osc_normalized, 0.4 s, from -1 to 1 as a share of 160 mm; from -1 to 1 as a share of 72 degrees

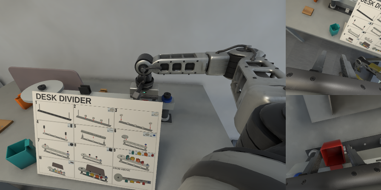R 405 -317 864, 0 0 -100, 72 69 0, 64. L 377 293 1064, 44 -37 -82, -65 -76 0, 38. Base. Head -40 38. Camera 106 -56 1249, 60 -51 -62, -64 -76 0

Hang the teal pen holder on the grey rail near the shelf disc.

[-0.001, 0.000, 0.113, 0.000, 0.000, 0.000, -0.17, 0.000, 0.000, 0.000, 0.000, 0.000, 0.000, 0.31, 0.000, 0.000, 0.000, 0.000, 0.000]
